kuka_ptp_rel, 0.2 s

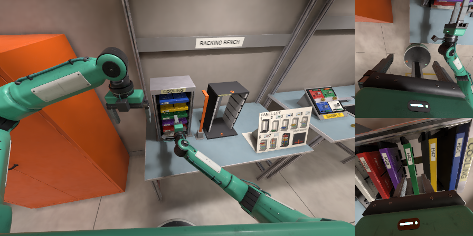R joints 25 13 -51 99 -49 -48 -19, 680 -6 1011, 99 14 0, 0 1 100, 42. L joints 94 42 -74 118 102 -105 78, 476 160 1210, 0 0 -100, 0 -100 0, 110. Torso joints 733. Base. Camera 139 -1 1529, 73 -2 -68, -3 -100 0

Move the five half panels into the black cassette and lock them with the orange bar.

R: PTP_REL {A1 2.27, A2 -1.57, A3 0.77, A4 -4.41, A5 0.21, A6 2.09, A7 1.10}
